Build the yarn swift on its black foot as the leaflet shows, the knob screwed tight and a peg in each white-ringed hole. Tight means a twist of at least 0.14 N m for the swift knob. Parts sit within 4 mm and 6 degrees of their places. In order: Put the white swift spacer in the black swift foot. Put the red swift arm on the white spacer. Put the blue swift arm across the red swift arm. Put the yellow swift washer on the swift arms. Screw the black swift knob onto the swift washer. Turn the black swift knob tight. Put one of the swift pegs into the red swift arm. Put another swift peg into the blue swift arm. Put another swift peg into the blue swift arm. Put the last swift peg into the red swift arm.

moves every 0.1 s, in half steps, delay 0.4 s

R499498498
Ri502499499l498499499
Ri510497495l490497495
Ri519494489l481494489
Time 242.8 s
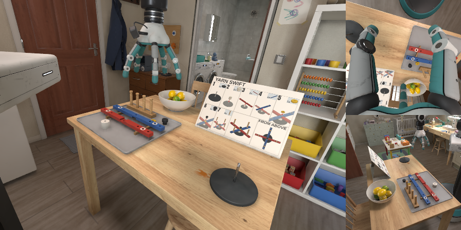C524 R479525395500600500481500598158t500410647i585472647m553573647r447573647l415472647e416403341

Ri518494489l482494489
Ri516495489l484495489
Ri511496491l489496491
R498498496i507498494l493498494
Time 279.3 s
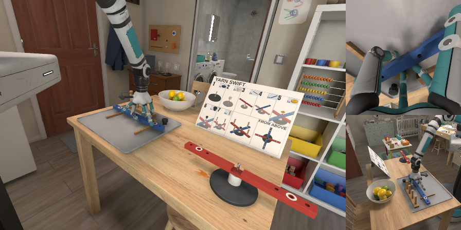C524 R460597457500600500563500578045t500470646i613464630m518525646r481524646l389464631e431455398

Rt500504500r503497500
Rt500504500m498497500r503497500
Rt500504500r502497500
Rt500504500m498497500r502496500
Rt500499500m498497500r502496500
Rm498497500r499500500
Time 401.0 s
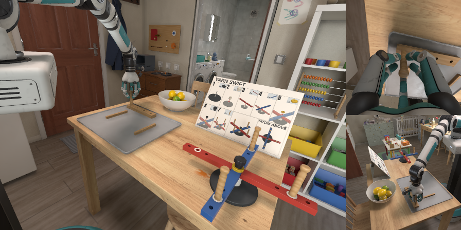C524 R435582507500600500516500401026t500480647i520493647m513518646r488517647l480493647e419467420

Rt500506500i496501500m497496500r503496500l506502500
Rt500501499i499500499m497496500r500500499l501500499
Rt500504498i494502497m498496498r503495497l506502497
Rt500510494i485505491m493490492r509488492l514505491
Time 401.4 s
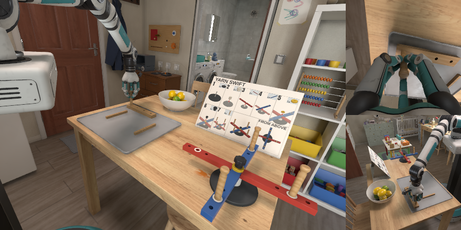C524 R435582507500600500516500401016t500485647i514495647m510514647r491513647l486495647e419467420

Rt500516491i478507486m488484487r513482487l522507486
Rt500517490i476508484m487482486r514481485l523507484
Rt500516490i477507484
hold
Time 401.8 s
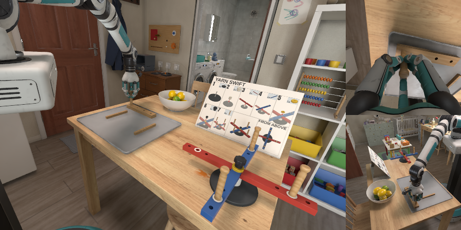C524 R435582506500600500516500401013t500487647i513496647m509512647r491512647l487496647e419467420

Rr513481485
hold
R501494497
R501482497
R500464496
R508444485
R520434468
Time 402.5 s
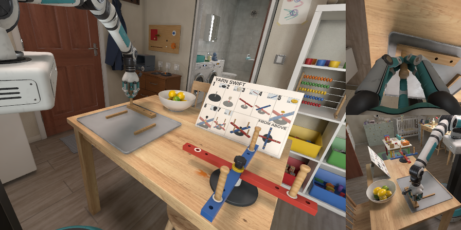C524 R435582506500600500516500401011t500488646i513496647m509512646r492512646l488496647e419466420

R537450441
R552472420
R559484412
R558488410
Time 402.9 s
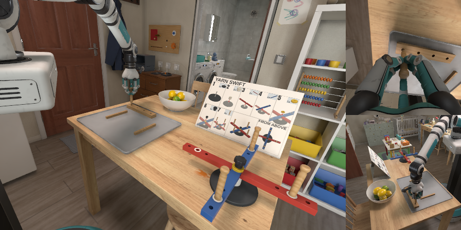C524 R436574505500600500516500401011t500488646i513496647m509512646r492512646l488496647e420456417

R557490409
R558490410
R558488410
R558488410
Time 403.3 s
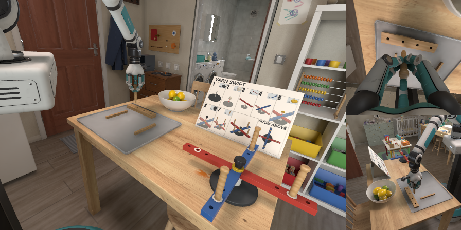C524 R448568488500600500516500401011t500488646i513496647m509512646r492512646l488496647e426442408

R558488410
R558490410
R558490410
R558488410
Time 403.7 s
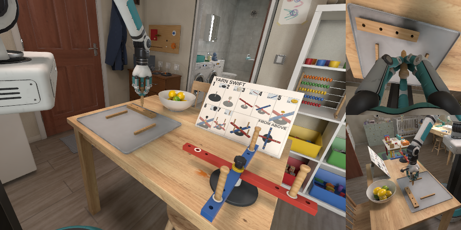C524 R459566471500600500516500401011t500488646i513496647m509512646r492512646l488496647e431434401

R558488410
R559488412
R558490410
R558490410
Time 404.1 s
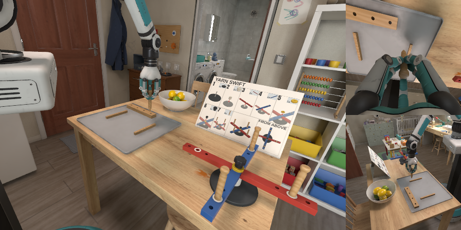C524 R472564451500600500516500401011t500488646i513496647m509512646r492512646l488496647e437427391

R558490410
R558488410
R558488410
R558490410
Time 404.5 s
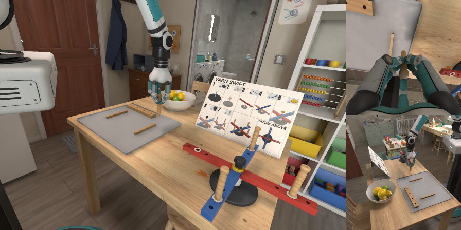C524 R487562429500600500516500401011t500488646i513496647m509512646r492512646l488496647e444421378

R558490410
R559490412
R559488412
R558490410
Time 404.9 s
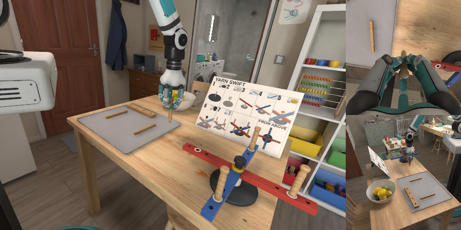C524 R500560410500600500516500401011t500488646i513496647m509512646r492512646l488496647e449419368

R557498413
R550506421m487483486r513481486l523506484
R534516447
R516524474
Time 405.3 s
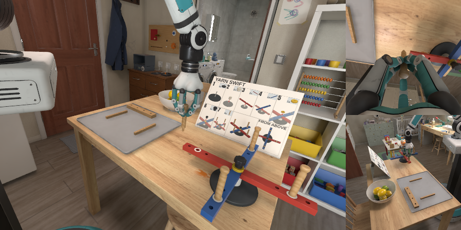C524 R514558391500600500516500401011t500488646i513496647m509512646r492512646l488496647e454419359

R504516491
hold
hold
R499498498500500500500
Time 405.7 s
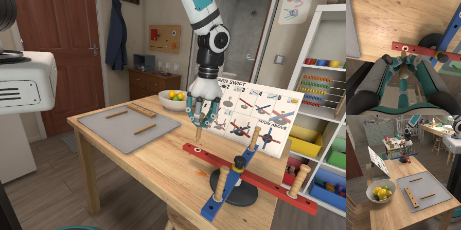C524 R523561377500600500516500401011t500488646i513496647m508512646r492512646l488496647e460422355

hold
R498506501
R496512502
R496514502
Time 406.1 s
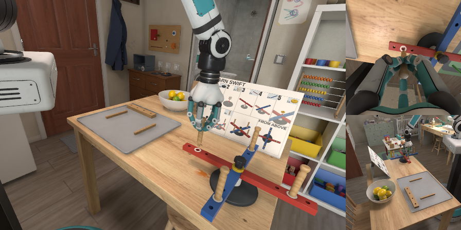C524 R523562376500600500516500401011t500488646i513496647m508512646r492512646l488496647e460422355

R497514499
R499512498
R499510498
hold
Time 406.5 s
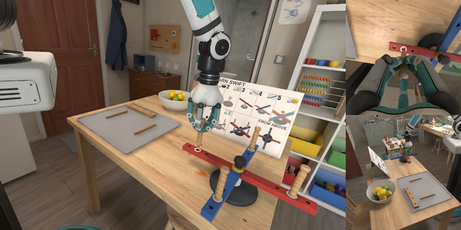C524 R523564377500600500516500401011t500488646i513496647m508512646r492512646l488496647e462423355

hold
hold
hold
hold
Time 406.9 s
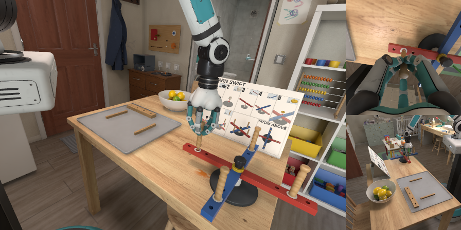C524 R523567377500600500516500401011t500488646i513496647m508512646r492512646l488496647e463425356

R498500501
hold
hold
R499498498
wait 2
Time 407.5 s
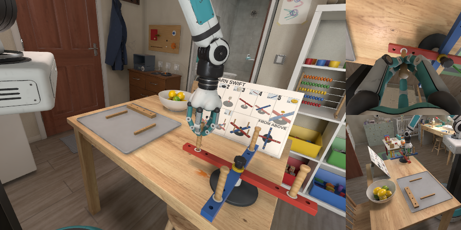C524 R523567377500600500516500401011t500488646i513496647m508512646r492512646l488496647e463425356

R499504498
R499512498
R499514498
R499512498i477505485r512481486
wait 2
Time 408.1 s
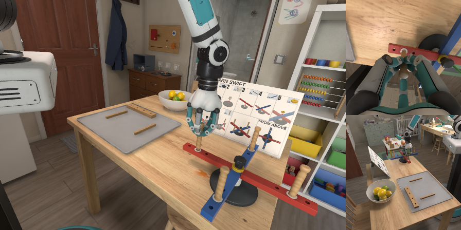C524 R523568377500600500516500401011t500488646i513496647m508512646r492512646l488496647e464426356

hold
hold
Rt500508496i488503493m493491494r507490494l512503493
Rt500501500i499500500m500499500r500499500l501500500
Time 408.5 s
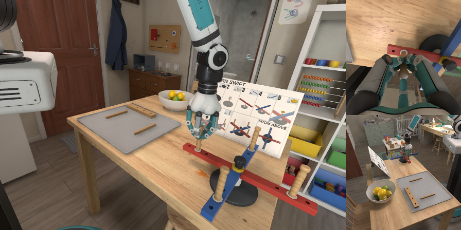C524 R523570377500600500516500401011t500488646i512496647m508512646r492512646l488496647e465427357

Rt500499500i501500500m500501500r500501500l499500500
Rm500500499r500500499
Rt500500499i500500499m500500499r500500499l500500499
Rt500499499i501500499m500501499r499501499l500500499
Rt500495499i505498499m503504499r497504499l496498499
Rt500490499i509497499m506508500r495507500l491497499
Rt500491500i508497500l491497500
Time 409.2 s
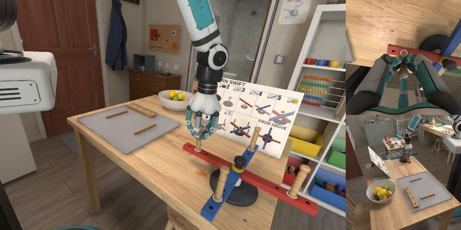C524 R523570377500600500516500401015t500486647i515495647m509514646r490513647l486496647e465427356

Rm503504502r497503501
Rm501500501l498499501
hold
R499484498m499499500
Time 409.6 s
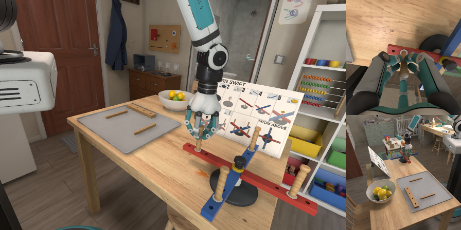C524 R523570377500600500516500401028t500479646i520494646m513519646r487518646l481494646e465427356

R499458498
R494432496
R483412493
R464410487
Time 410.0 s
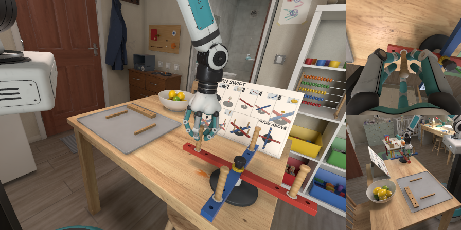C524 R523570377500600500516500401034t500475646i524492646m515520647r485520647l477492647e464426356

R437422478
R423434472
R421440473
R432452476
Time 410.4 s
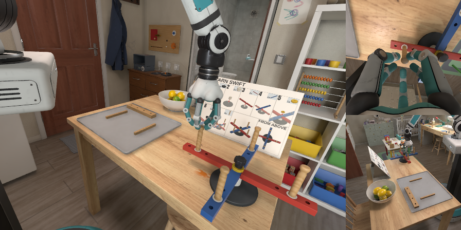C524 R521554376501600500516500401033t500475646i524492646m514520647r485520647l477492647e452415352

R451466482
R472480489
hold
R499498498
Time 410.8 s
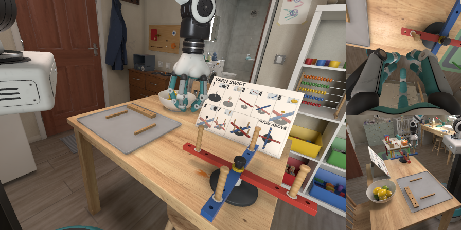C524 R505540371501600500516500401033t500475646i524492646m514520647r485520647l477492647e434405346

hold
hold
hold
hold
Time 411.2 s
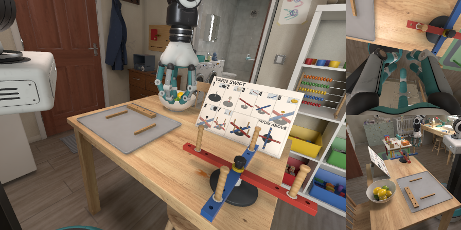C524 R500536369500600500516500401033t500475646i524492646m514520647r485520647l477492647e430403344

hold
hold
hold
hold
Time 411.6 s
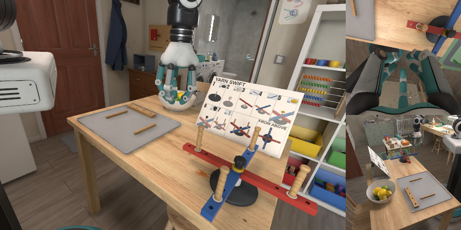C524 R500536369500600500516500401033t500475646i524492646m514520647r485520647l477492647e430404345

hold
hold
hold
hold
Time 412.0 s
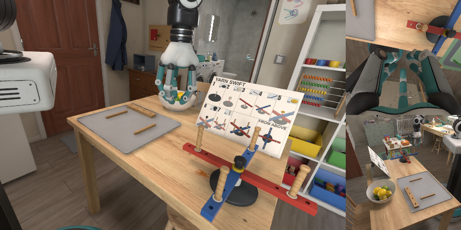C524 R500536369500600500516500401033t500475646i524492646m514520647r485520647l477492647e430404345

done
